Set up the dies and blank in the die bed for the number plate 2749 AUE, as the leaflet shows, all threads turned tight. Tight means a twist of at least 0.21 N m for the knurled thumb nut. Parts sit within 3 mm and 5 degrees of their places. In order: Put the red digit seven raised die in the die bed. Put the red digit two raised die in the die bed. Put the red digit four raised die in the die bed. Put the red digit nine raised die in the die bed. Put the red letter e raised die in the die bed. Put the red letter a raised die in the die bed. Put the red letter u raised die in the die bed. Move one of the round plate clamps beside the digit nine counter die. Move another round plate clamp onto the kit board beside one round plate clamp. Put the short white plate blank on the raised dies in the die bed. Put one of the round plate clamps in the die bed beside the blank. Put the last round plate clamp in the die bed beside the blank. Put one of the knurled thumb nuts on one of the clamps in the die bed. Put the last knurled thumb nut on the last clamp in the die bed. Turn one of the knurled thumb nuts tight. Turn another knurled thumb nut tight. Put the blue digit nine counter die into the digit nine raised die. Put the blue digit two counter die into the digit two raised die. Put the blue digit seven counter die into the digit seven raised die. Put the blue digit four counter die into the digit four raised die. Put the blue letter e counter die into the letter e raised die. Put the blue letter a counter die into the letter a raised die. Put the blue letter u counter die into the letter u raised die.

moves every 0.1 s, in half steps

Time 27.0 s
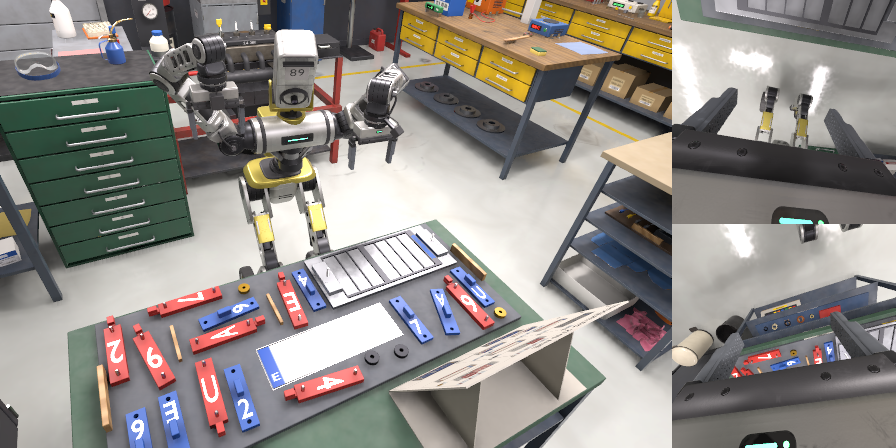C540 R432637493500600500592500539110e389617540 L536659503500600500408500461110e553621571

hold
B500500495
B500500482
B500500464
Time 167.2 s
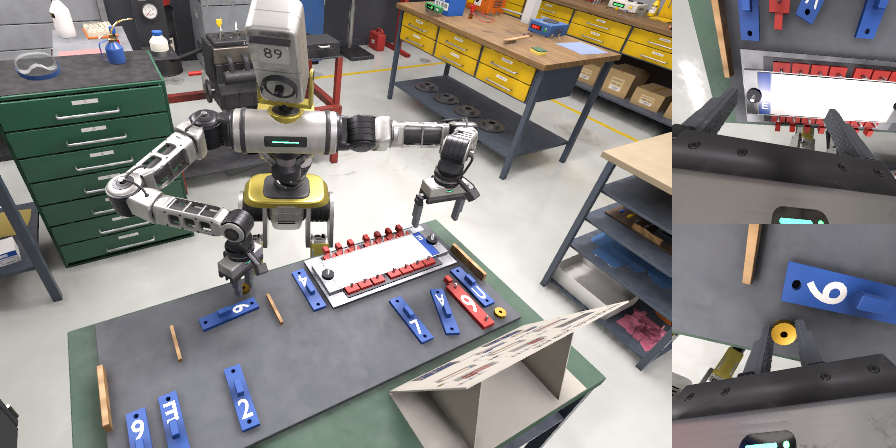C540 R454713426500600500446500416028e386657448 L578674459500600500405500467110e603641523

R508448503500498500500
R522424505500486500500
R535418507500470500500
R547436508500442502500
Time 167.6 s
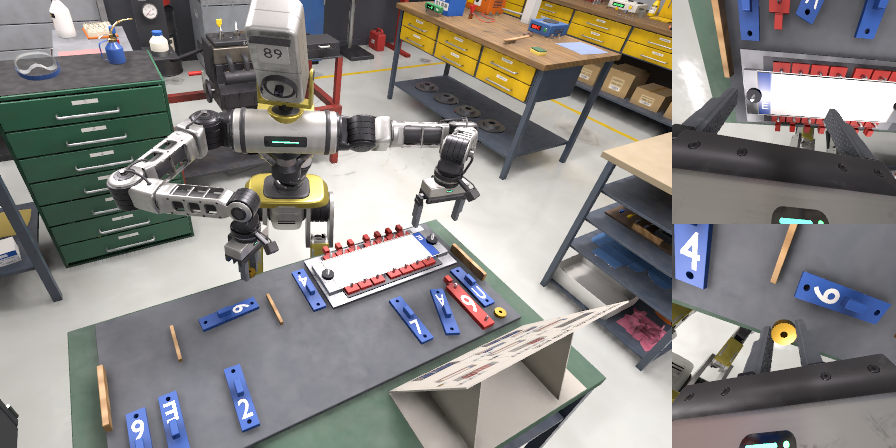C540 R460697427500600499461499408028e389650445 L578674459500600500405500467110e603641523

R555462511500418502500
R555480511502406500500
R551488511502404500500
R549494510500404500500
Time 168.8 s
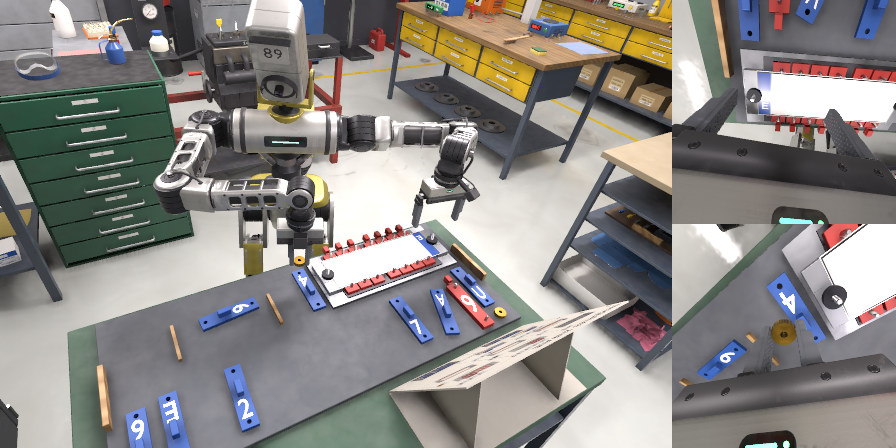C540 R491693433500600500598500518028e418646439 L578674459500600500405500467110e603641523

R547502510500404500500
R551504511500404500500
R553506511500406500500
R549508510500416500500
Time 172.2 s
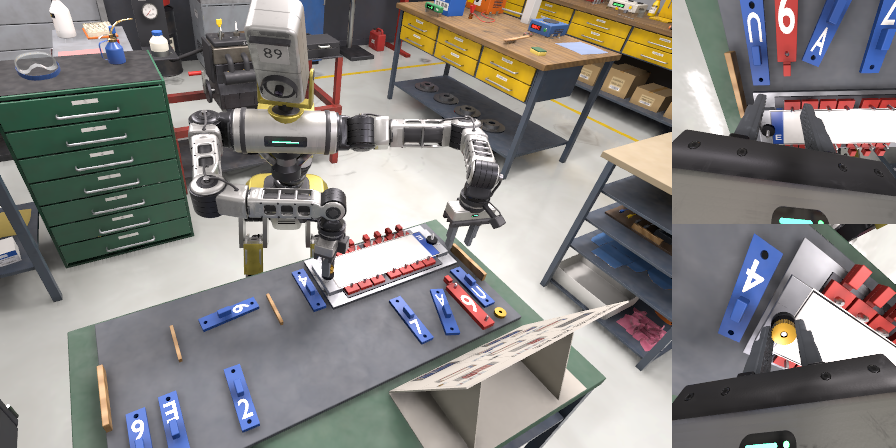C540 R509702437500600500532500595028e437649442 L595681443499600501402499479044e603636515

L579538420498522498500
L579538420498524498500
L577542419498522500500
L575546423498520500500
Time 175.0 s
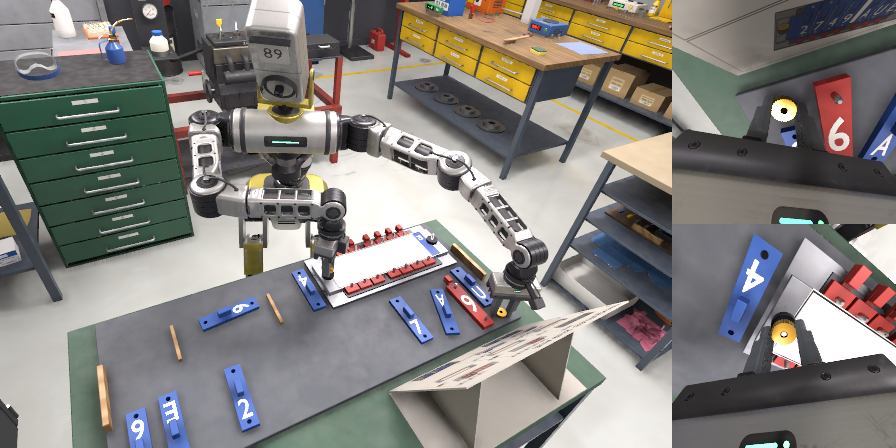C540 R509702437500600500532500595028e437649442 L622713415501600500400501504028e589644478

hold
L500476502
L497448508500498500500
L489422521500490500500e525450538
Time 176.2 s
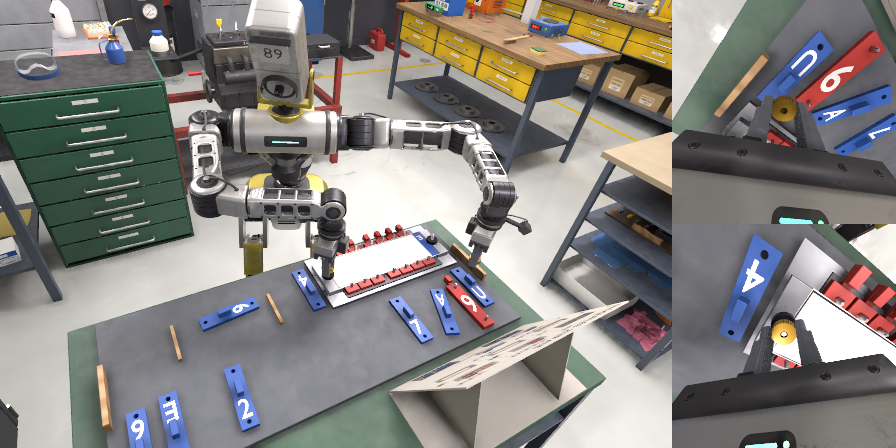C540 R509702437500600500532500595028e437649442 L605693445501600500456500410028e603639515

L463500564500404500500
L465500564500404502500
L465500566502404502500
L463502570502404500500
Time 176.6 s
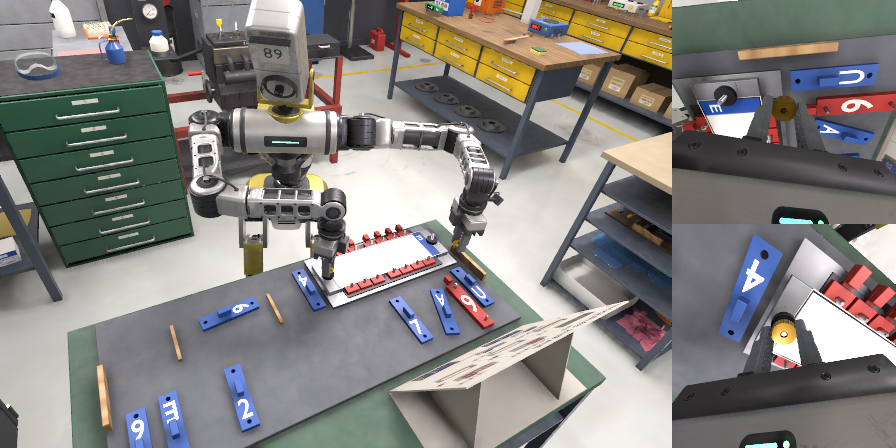C540 R509702437500600500532500595028e437649442 L597693459500600500526500403028e603647529

L460502571502404500500e490546561
L458506571500412500500
L461512569500422502500
L468518556502442502500e483522550
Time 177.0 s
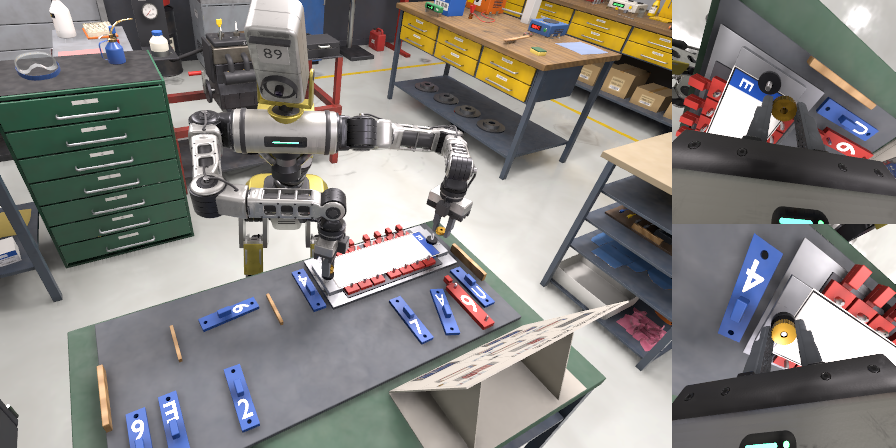C540 R509702437500600500532500595028e437649442 L589694474500600500577499436028e600656542

L479520540502464500500e487508537
L489514519500482500500
hold
L500502500
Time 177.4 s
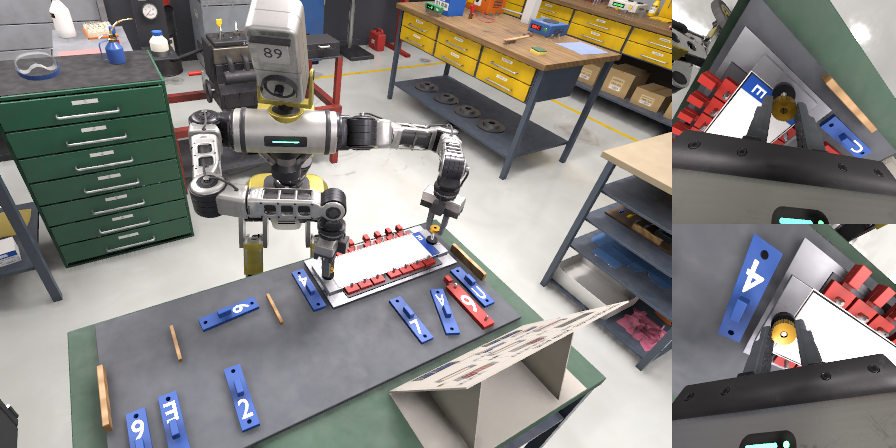C540 R509702437500600500532500595028e437649442 L587697478500600500584500446028e598658547

L500500500502500500500
hold
hold
L498504498
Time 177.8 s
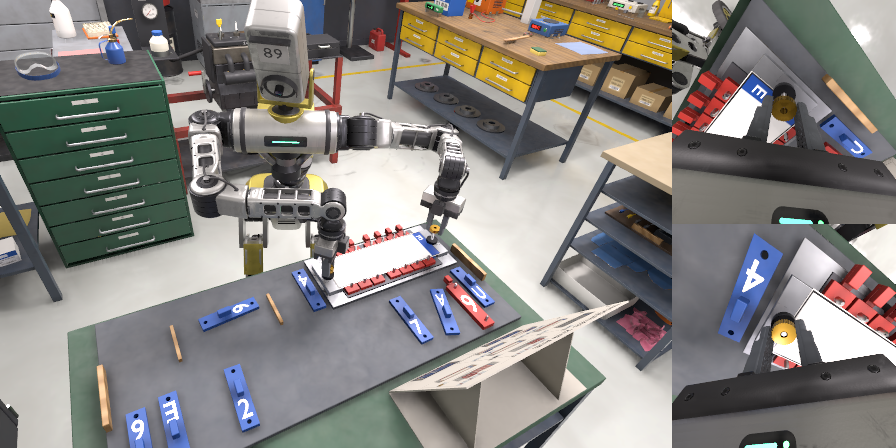C540 R509702437500600500532500595028e437649442 L587697478500600500584500446028e598657547

L496508497
L498510498
L500510500
L500512500
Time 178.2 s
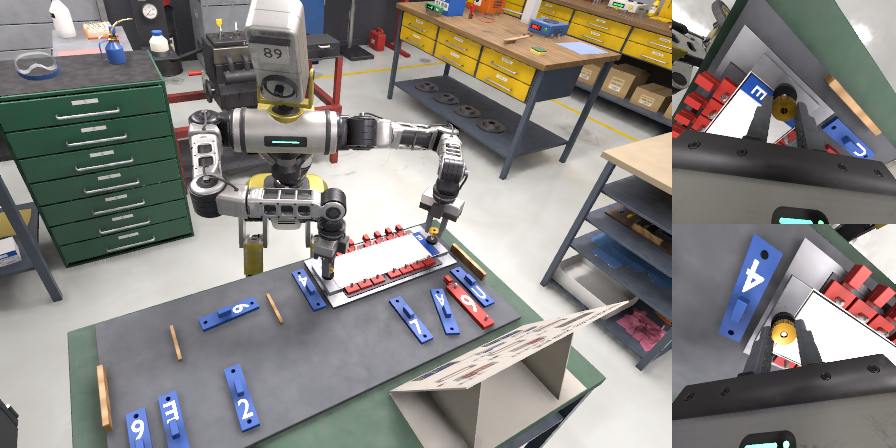C540 R509702437500600500532500595028e437649442 L586699478500600501584500446028e598657547

L500510500
L500506500
hold
hold
L500506500
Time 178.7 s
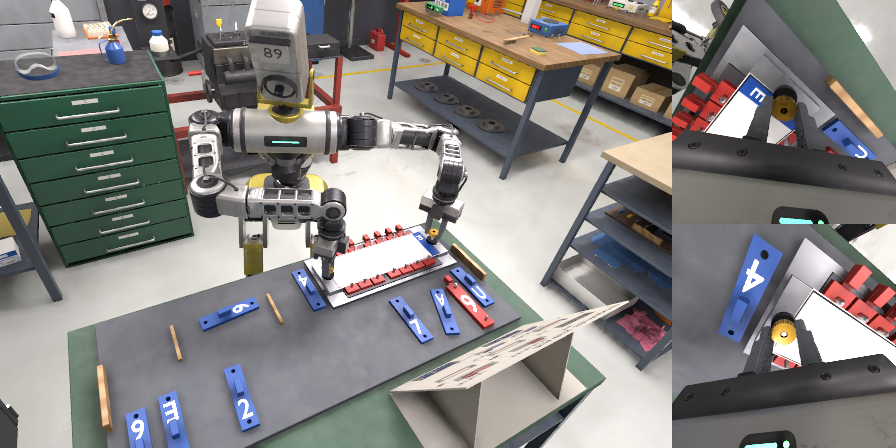C540 R509702437500600500532500595028e437649441 L587700478500600501584500446028e598657548

L500510500
L500512500
L500512498
hold
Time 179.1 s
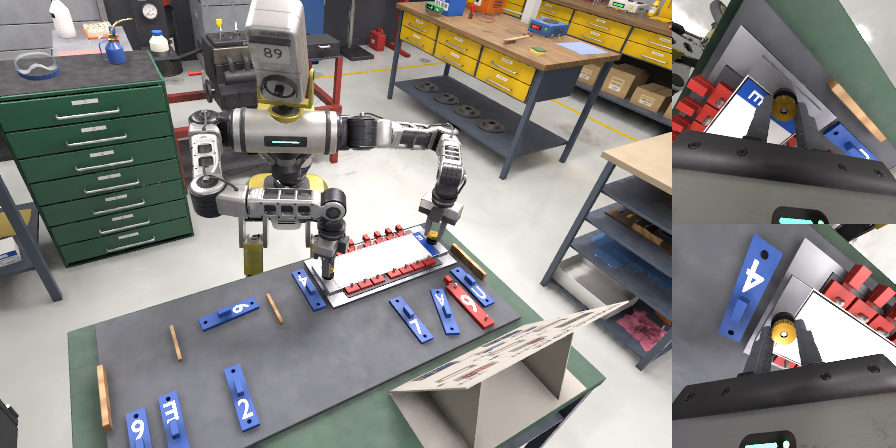C540 R509702437500600500532500595028e437649442 L587703478500600501584500446028e598657548

hold
R500504500500550500500 L498504500500548502500e499502504
R500504500500598500500 L498504500500596502500
R500504500500616500500 L498504500500616502500e500498502
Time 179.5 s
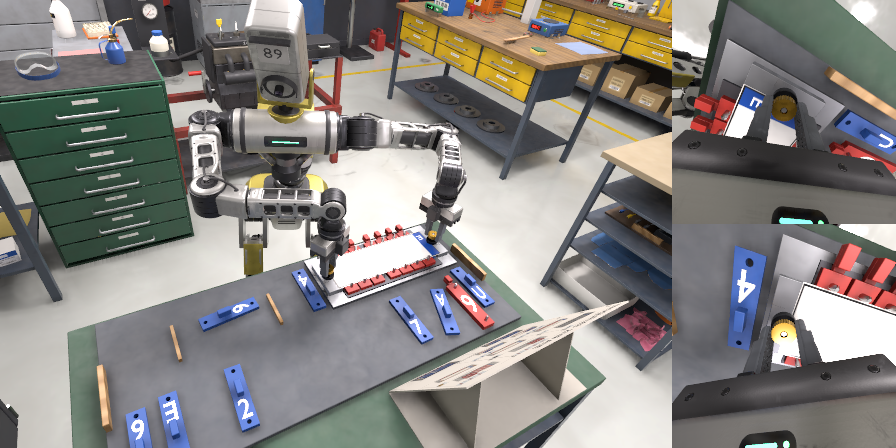C540 R509702437500600500562500578028e437650442 L587703478500600500561500421028e598657548

R500504500500616500500 L498504500500618502500
R500504500500618500500 L500504500500618502500e498502498
R500504500502618500500 L500504498500618502500
R500504500502618500500 L500504498500618502500e500500498
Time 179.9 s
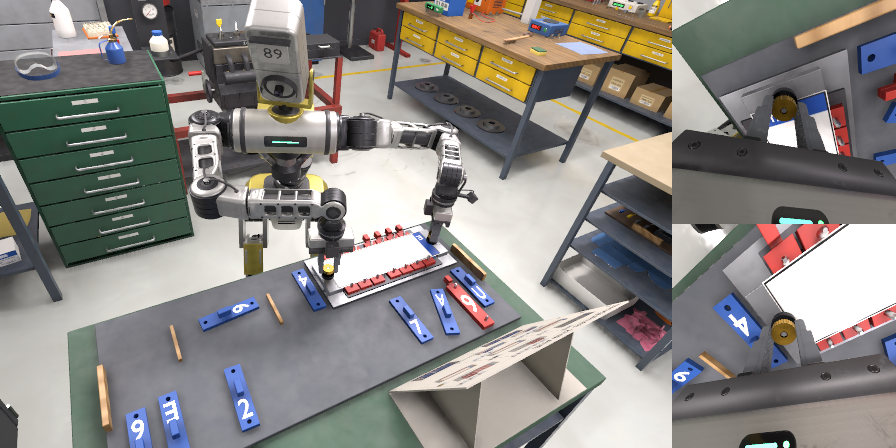C540 R509702437500600500600500503028e437651442 L587703478500600500479500402028e598657548

R500504500500618500500 L500504498500618500500
R500504500500618500500 L498504498500618500500e501500496
R500504500500618500500 L498504498500618500500
R500504500500620500500 L498504498500618500500
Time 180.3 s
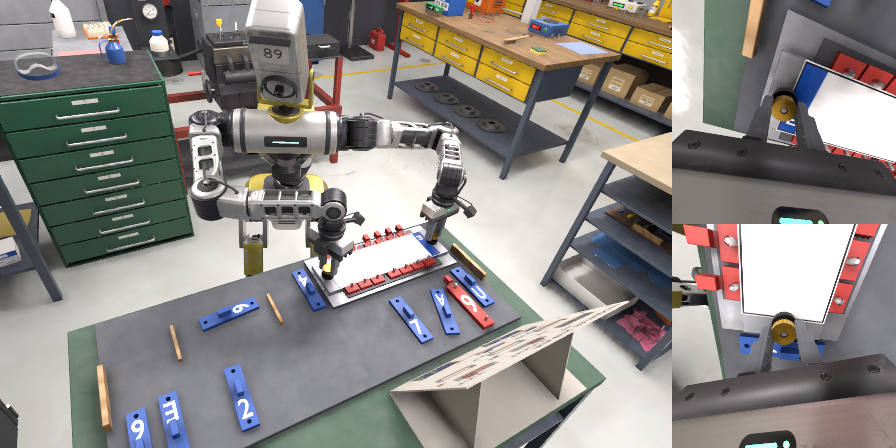C540 R509702437500600500567500426028e437652442 L587703478500600500412500453028e598656548

R500504500500618500500 L498504498500618500500e500498498
R500504500500618500500e500516502 L498504498500618502500
R500504500500618498500 L498504498500618502500
R500504500500618498500 L498504498500618500500
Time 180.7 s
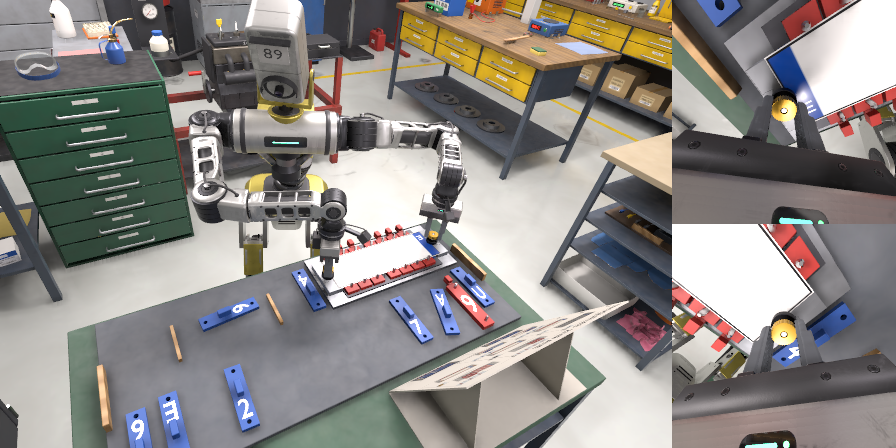C540 R509702437500600500486500401028e437654442 L587703478500600500407500537028e598656548

R500504500500618500500 L498504498500618500500e500498498
R500504500502618500500 L498504498500618502500
R500504500502618500500 L498504498500618502500
R500504500502620500500 L498504498500620502500e500498500
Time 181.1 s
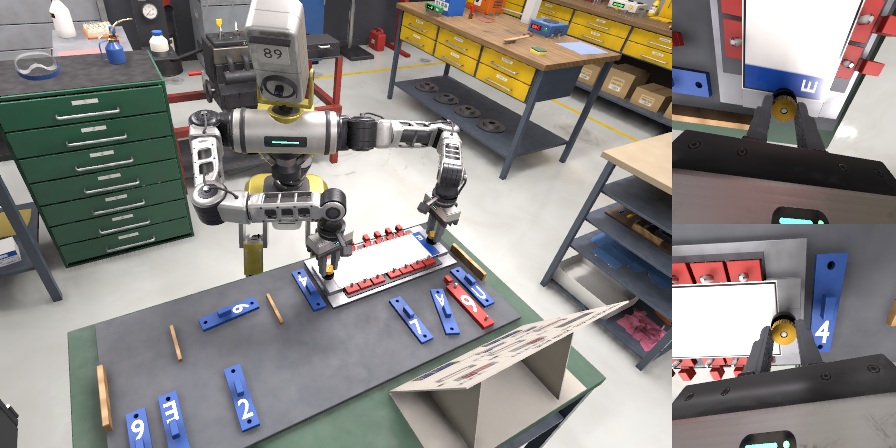C540 R509703437500600500415500447028e437656442 L587703478500600500468500595028e598654548

R500504500500620500500e501520504 L498504498500620502500
R500504500500618500500 L498504498500618500500
R500504500502618500500 L498504500500618500500
R500504500502618498500e498498500 L498504500500618502500e500500498
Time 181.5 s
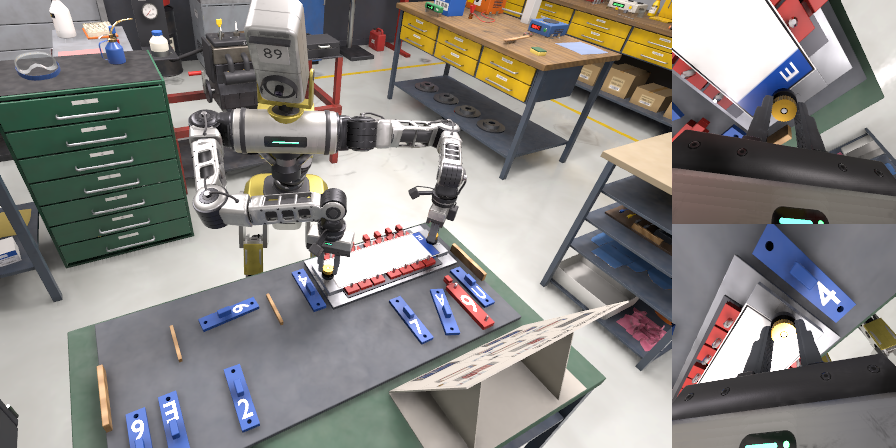C540 R509703437500600500405500532028e438659443 L587703478500600500553500585028e598654549

R500504500500618498500 L498502500500618502500
R500504500500618500500 L498502500500618502500
R500502500500610500500 L498502500500610500500e500500500
R500502500500570500500 L498502500500568500500
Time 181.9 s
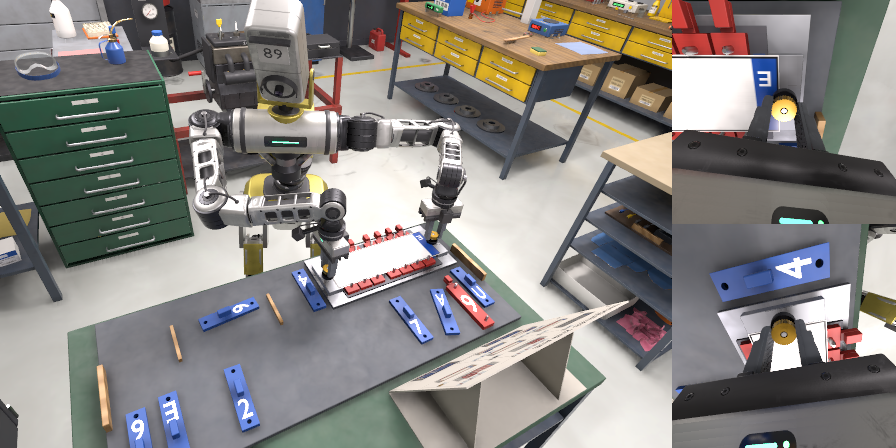C540 R509703437500600500461501592028e438660443 L587703478500600500599500516028e598654549

R500502500500526500500 L498502500500524502500
R500502500500506500500
hold
hold
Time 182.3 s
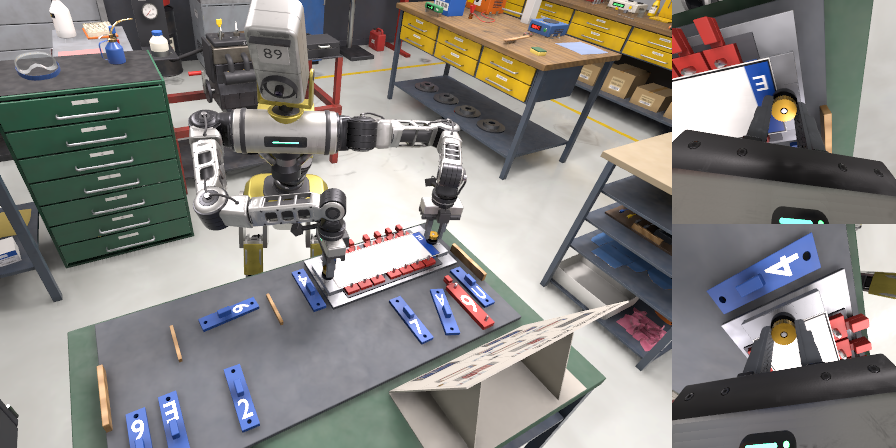C540 R509703437500600500472500596028e438660443 L587703478500600500600500505028e598654549

R500502500500450500510 L498502500502450500510
R500500500500400500509 L498500500500400500509e500502500
R500500500500382500500 L500498498500382500500
R500498500500382500500 L500498500500380500500e500504500
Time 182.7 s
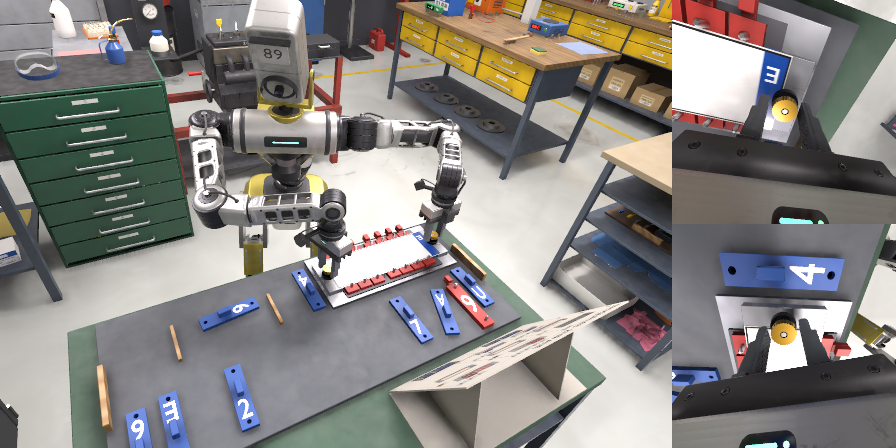C540 R509703437500600500424500565037e437658443 L587703478500600500581500559037e598654548

R498500498500380500500 L500500500500380500500
R500500500500380500500 L500500500500380500500e500502502
R500500500498380500500 L500500500500380500500
R500500500498380500500 L500500500500380500500e498506498
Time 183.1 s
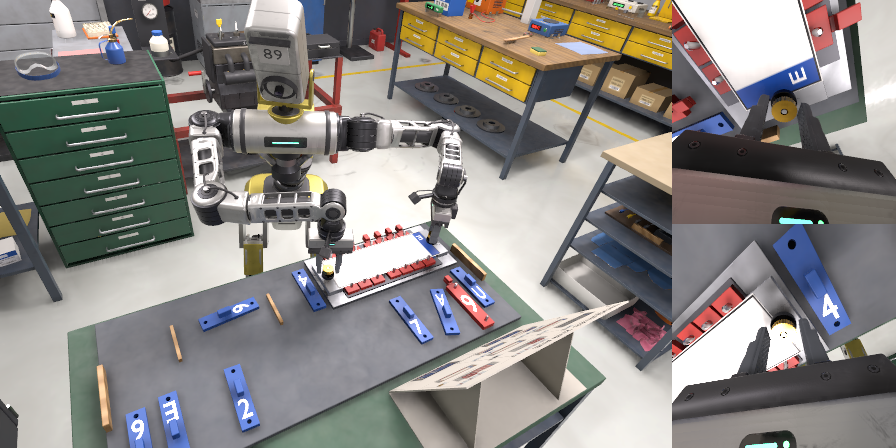C540 R509703437500600500402500481037e437655442 L587703478500600500504500600037e598654548

R500500500500380500500 L500500500500380500500
R500500500500380500500 L500500500500380498500e500504500
R500500500500380500500 L500500500502380498500
R500500500500380500500 L500500500500380500500e500502500
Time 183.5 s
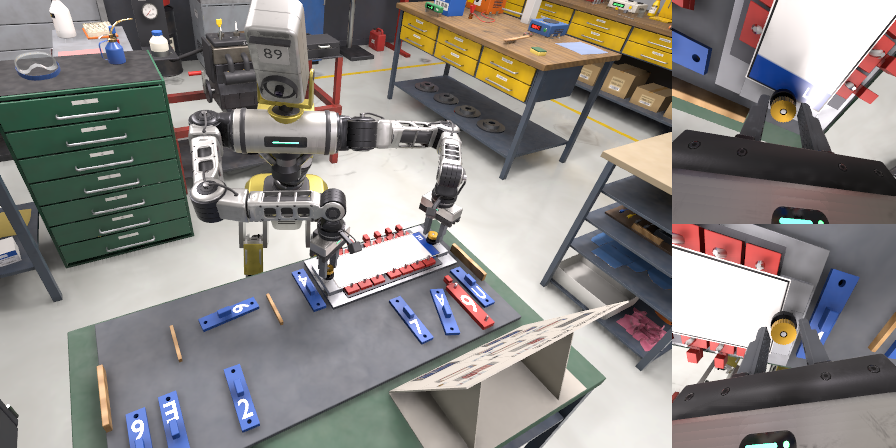C540 R509703437500600500453500412037e437653442 L586703478500600500425500566037e598655548

R500500500500380500500 L500500500500380500500
R500500500500380500500 L500500500500380500500e498508498
R500500500500380500500 L500500500500380500500
R500500500500380500500 L500500500500380500500
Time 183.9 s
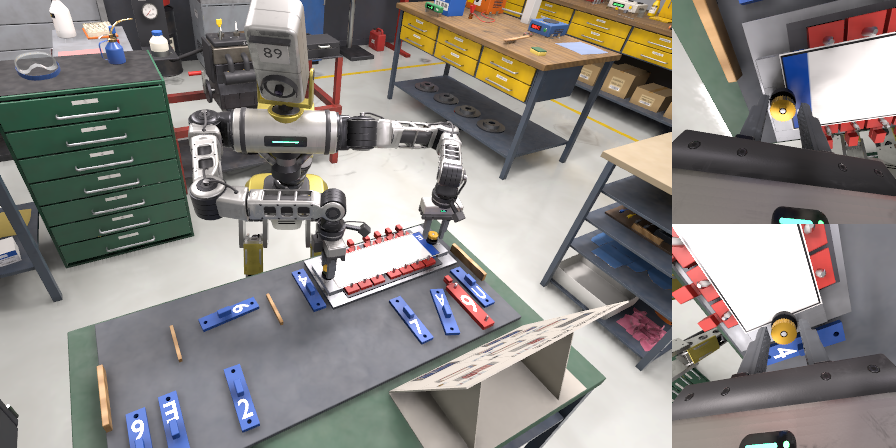C540 R509703437500600500540500408037e437651442 L586703478500600500402500482037e598656548

R500500500500380500500 L500502500500382500500e500504500
R500500500500380500500 L500500500500382500500
R500500500500380500500 L500500500500380500500e500504502
R500500500500380500500 L500500500500380500500e499504496
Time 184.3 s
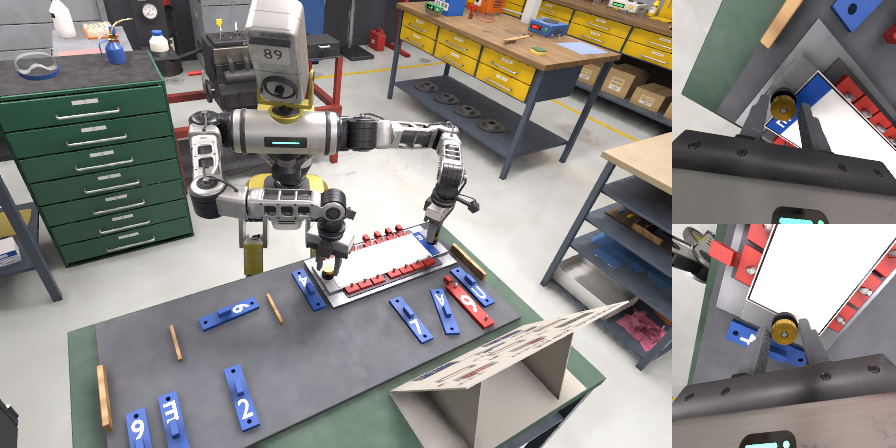C540 R509703437500600500597500474037e436650441 L587703478500600500452500412037e598656548

R500500500500382500500 L500500500500380500500
R500500500500382500500 L500500500500380500500e498504498
R500500500500380500500 L500500500500380498500
R500500500500396500463 L500500500500396498463e500504500
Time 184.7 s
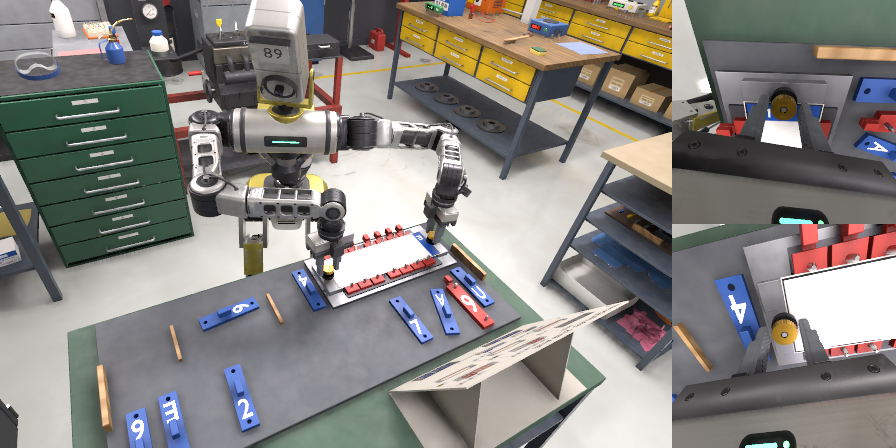C540 R509703437500600500581500559037e436648441 L587703478500600500539500408037e598657548

R500502500500480500500 L500500500500480500500
R500500500500568500500 L500500500500568502500
R500500500500612500500 L500500500500612500500e500500500
R500500500500620500500 L500500500500620500500
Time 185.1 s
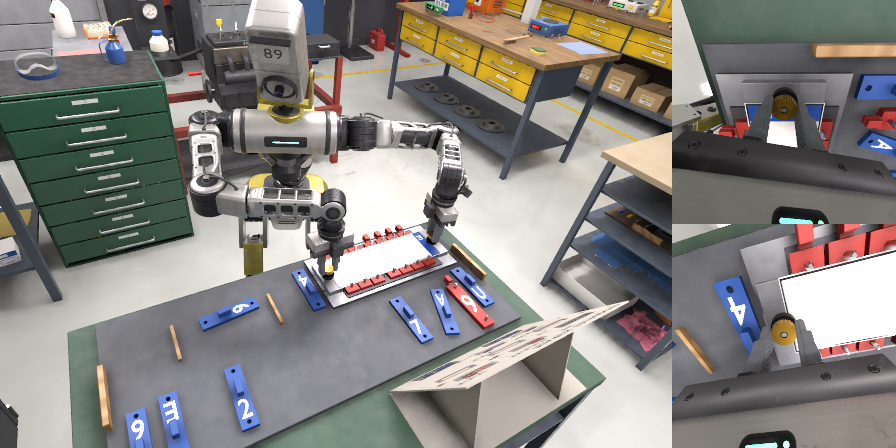C540 R509703437500600500593500536028e436649441 L586703478500600500513500401028e598657548

R500500500500620500500 L500500498500620500500e500500498
R500502500500620500500e500514502 L500500498500620500500
R500502500500620500500 L500500498500620500500e500500498
R500500500500620500500 L500500498500620500500
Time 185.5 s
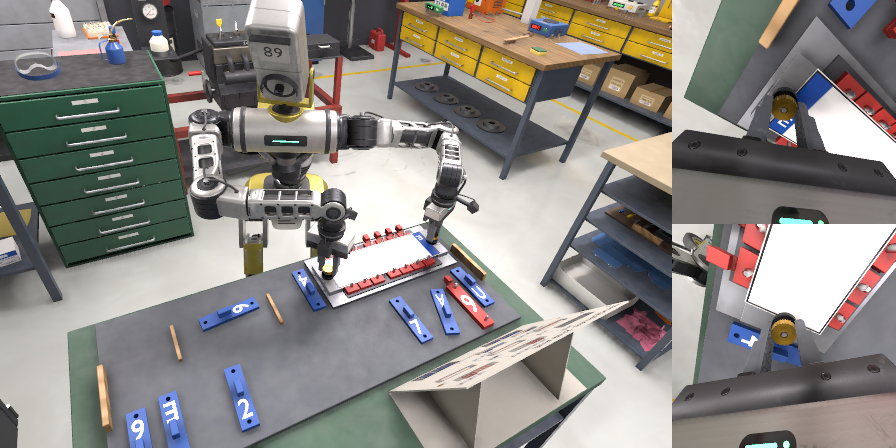C540 R509703437500600500586499449028e437651442 L587703478500600500431500428028e598656548

R500500500500620500500 L500500498500620502500
R498502500500620500500 L500500498500620502500e501496496
R498502500500620500500 L498500498500620500500
R498502500500620500500 L499500496498620500500e500500498
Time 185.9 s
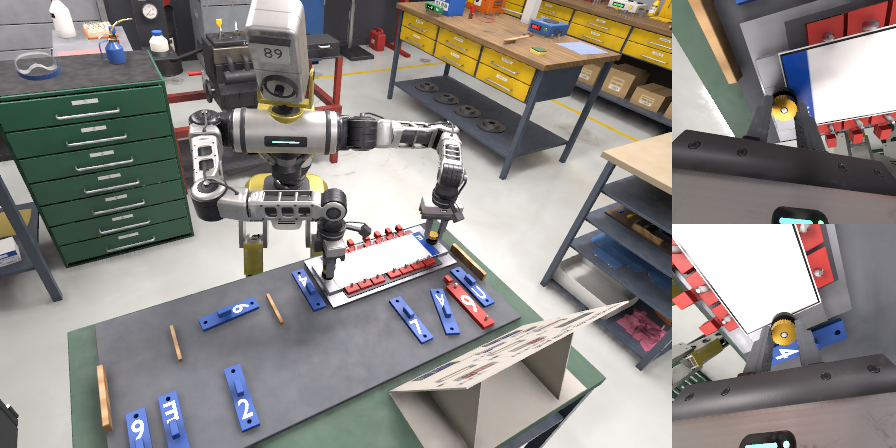C540 R509703437500600499514499401028e437652442 L587703478500600501400500509028e598655548

R498502500500620498500 L498500498498620502500
R500502500500620498500 L498500498500620502500e500500498
R498502500502620500500 L498500498500620502500
R498502500502620500500 L498500498500622502500
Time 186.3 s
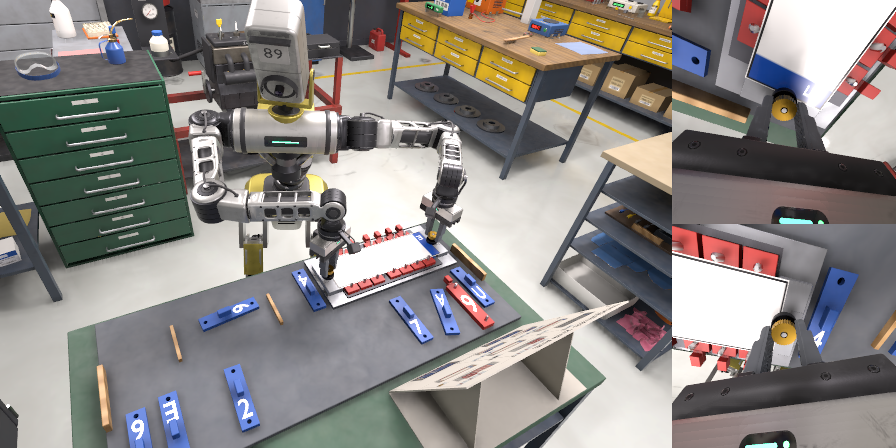C540 R509703437500600499432500427028e437654442 L587703478500600501444499583028e598655548

R498500500502620500500 L496500497500622502500e500502498
R500500500500620500500 L496500497500620500500
R500500500500620500500 L496500497500620502500
R500500500500620498500 L496500499500620502500e500498500
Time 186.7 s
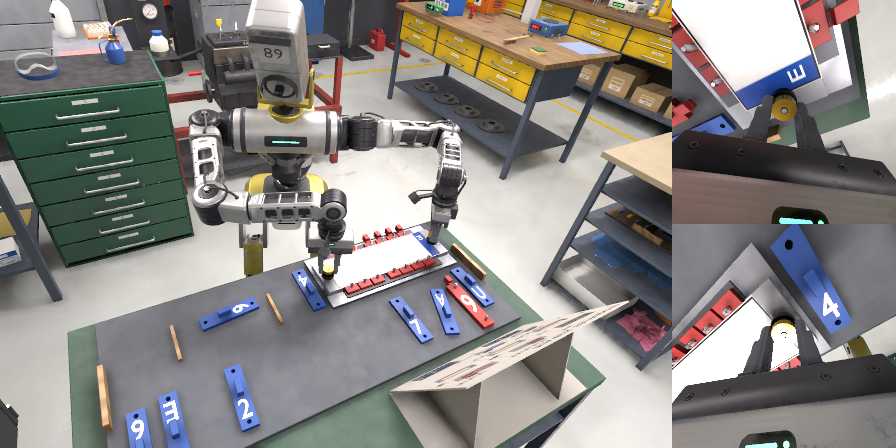C540 R509703437500600500400500508028e437656442 L587703478500600501531499595028e598654548

R500500500500620498500 L496500499500620502500
R500500500500620500500 L498500500500620502500e500500500
R500500500500620500500 L498500500500620502500
R500500500500612498500 L498500500500612502500
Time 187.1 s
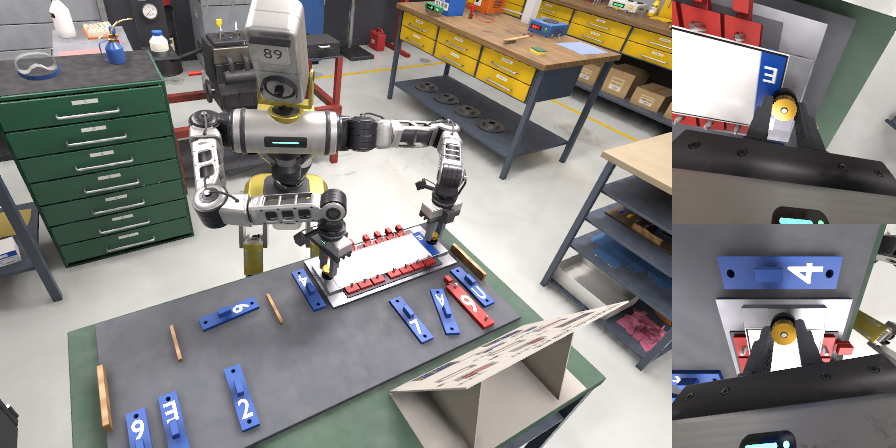C540 R509703437500600500444500583028e438659443 L587703478500600500593500536028e598654548

R500500500500570498500 L498500500500570502500e500500502
R500500500500526500500 L498500500500526502500
hold
hold
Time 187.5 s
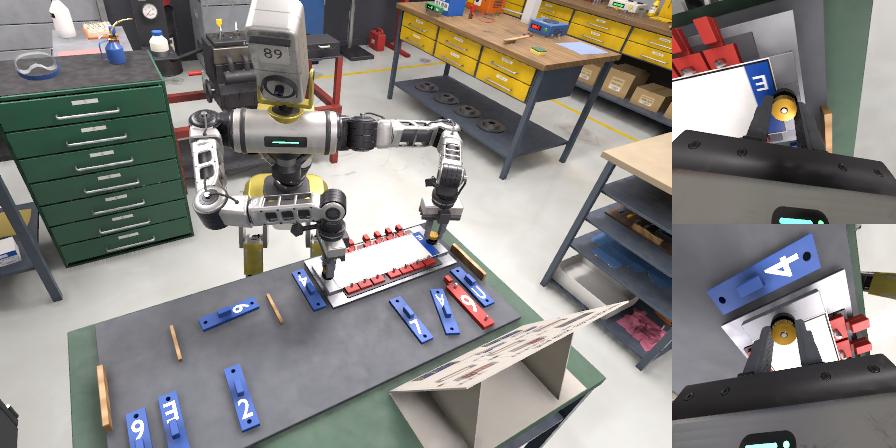C540 R509703437500600500472500596028e438659443 L587703478500600500600500505028e598654548

R500500500500450500510 L498500500500450500510
R500500500500400500509 L498500500500400500509e500504500
R500500500500382500500 L500500500500382500500
R500500500500382500500 L502500500500380500500e499506504
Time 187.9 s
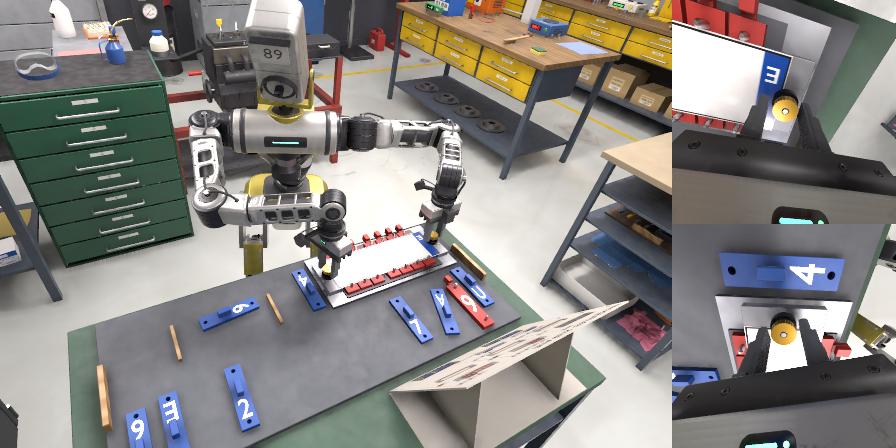C540 R509703437500600500424500565037e437657443 L586703478500600500581500559037e598654548

R500500500500380500500 L500500500500380500500
R500502500500380500500 L500500500500380500500e500502502
R500500500500380500500 L500500500500380500500
R500500500500380500500 L500500500500380500500e498506498
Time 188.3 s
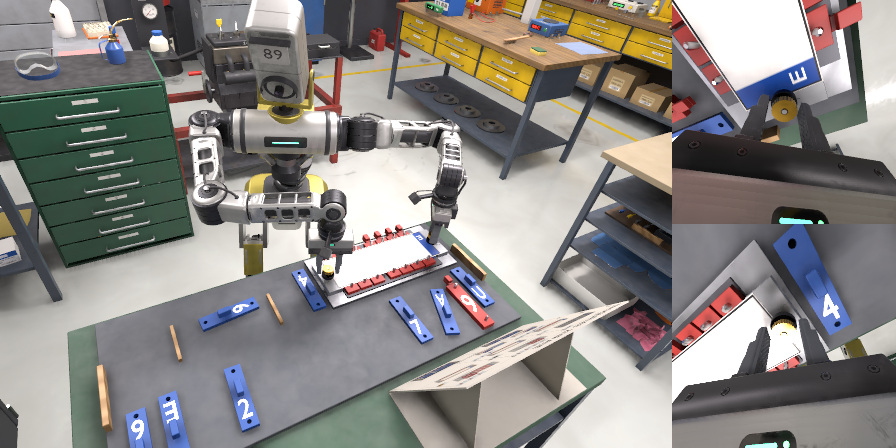C540 R509703437500600500402500481037e437655442 L587703478500600500504500600037e598654549

R500500500498380500500 L500500500500380500500
R500500500500380500500 L500500500500380498500e500504500
R500500500500380500500 L500500500502380498500
R500500500500380500500 L500500500500380500500e500502500
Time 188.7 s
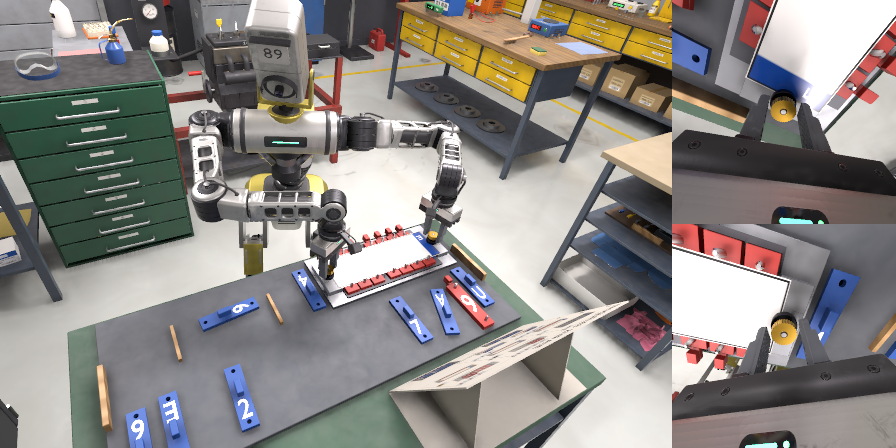C540 R509703437500600500453500412037e437653442 L586703478500600500425500566037e598655548

R500500500500380500500 L500500500500380500500
R500498500500380500500 L500500500500380500500e500506502
R500500498500380500500 L500500500500380500500
R500500500500380500500 L500500500500380500500e498508498
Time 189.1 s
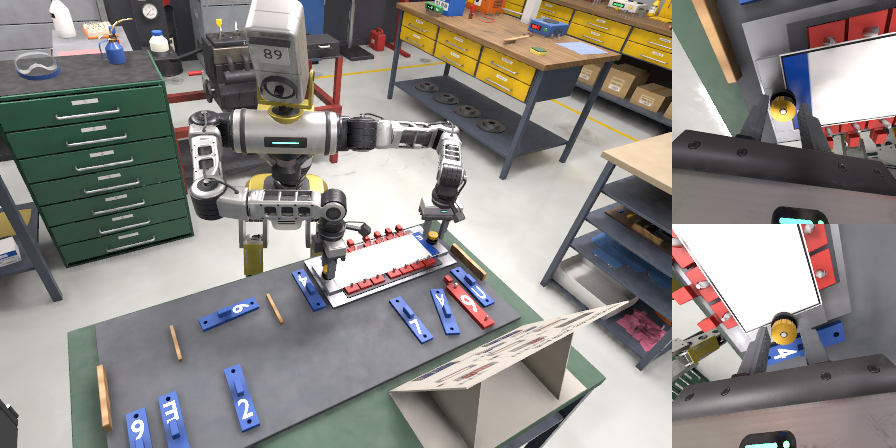C540 R509703437500600500540500408037e437651442 L587703478500600500402500482037e598656548

R500500500500380500500 L500500500500380500500
R500500500500380500500 L500500500500380500500
R500500500500382500500 L500502500500380500500e500502502
R500500500500380500500 L500500500500380500500
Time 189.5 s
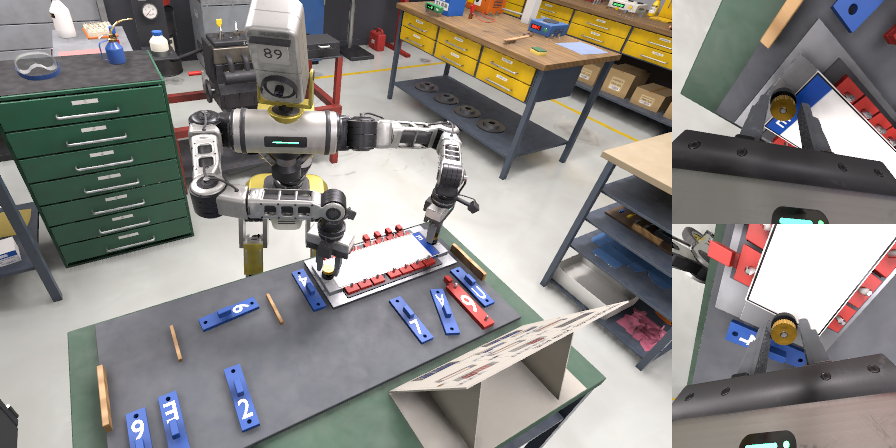C540 R509703437500600500596500474037e437649442 L586703478500600500453500412037e598656548

R500500500500380500500 L500500500500380500500e498508498
R500500500500380500500 L500500500500382500500
R500500500500380500500 L500500500500382498500e500502500
R500500500500396500463 L500500500500396500463
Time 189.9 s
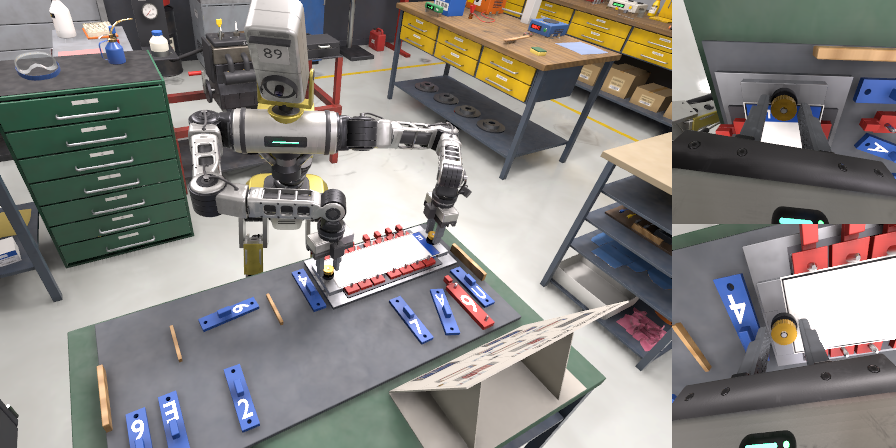C540 R509703437500600500581500559037e436648441 L587703478500600500539500408037e598657548

R500500500500480500500 L500500500500478500500e500502500
R500500500500570500500 L500500500500568500500
R500500500500612500500 L500500500500612500500e500500500
R500500500500620500500e502508500 L500500500500620500500
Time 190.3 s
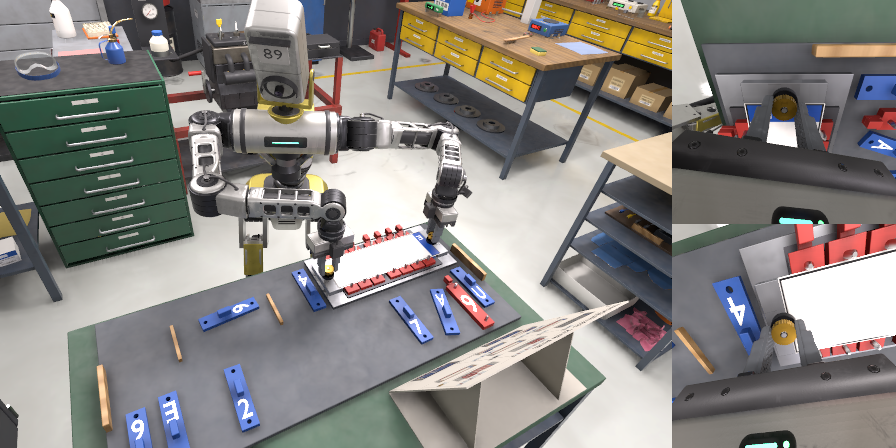C540 R509703437500600500593500536028e436649441 L586703478500600500513500401028e598657548

R500500500500620500500 L500500500500620500500
R500500500500620500500 L500500498500622500500
R500500500500620500500 L500500498500622500500
R500500500502620500500 L500500498500620500500e500496500
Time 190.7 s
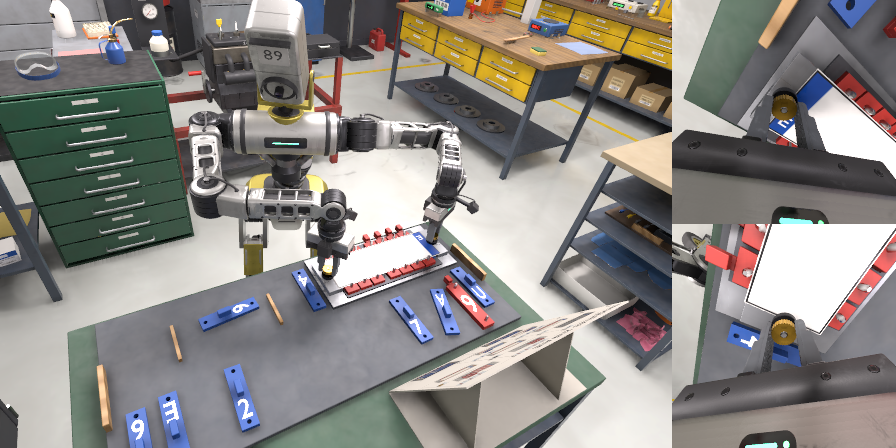C540 R509703437500600499586500449028e437650442 L587703478500600500431500428028e598656549

R500500500502620500500e500512502 L500500498500620500500
R500500500500620500500 L500500498500620502500e500498500
R500500500500620500500 L498500498500620502500
R500500500500620500500 L499500496500620500500e502500498
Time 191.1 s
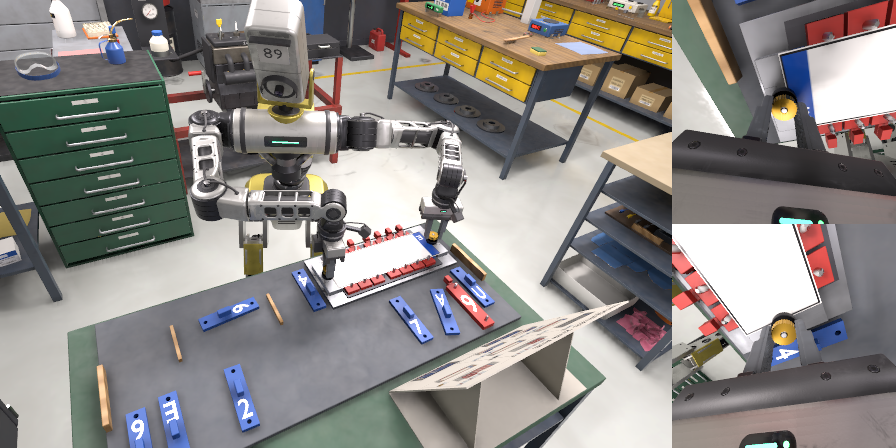C540 R509703437500600500514500401028e437652442 L587703478500600501400500509028e598655549

R500500500500620500500 L499500496500620500500
R500500500500620500500 L498500498500620502500e500500498
R500500500500620500500 L498500498500620502500
R500500500500620500500 L496500497500620502500e500500500
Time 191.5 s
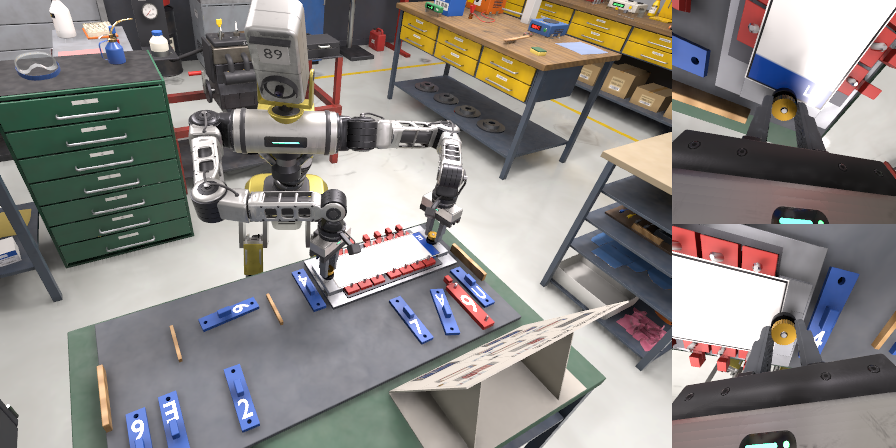C540 R509703437500600500432500427028e437653442 L587703478500600501445500583028e598655548

R500500500500620498500 L496500497500620502500
R500500500500620498500 L496500497500620502500e500500498
R500500500500620500500 L496500497500620502500
R500500500500620500500 L496500499500620502500
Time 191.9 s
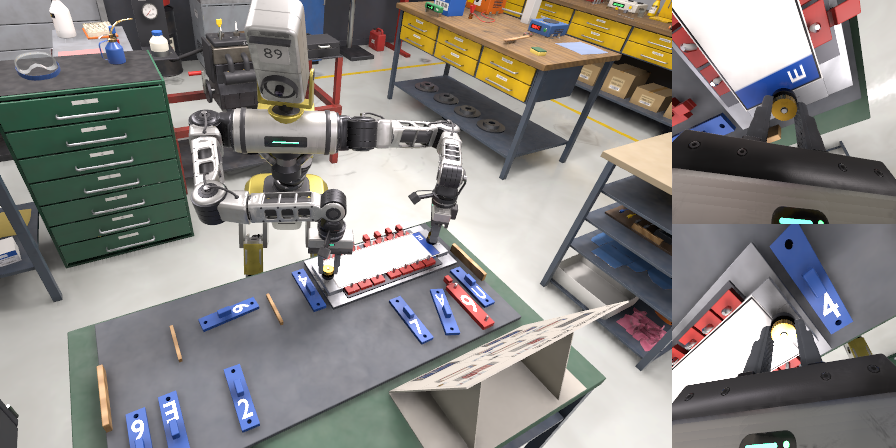C540 R509703437500600499400500508028e437655442 L587703478501600500530500595028e598654548

R500500500500620500500 L496500499500622502500e500498500
R500500500500620498500 L496500499502622502500
R500500500500620498500 L496500499502620502500e502500500
R500500500500612498500 L498500500500612502500
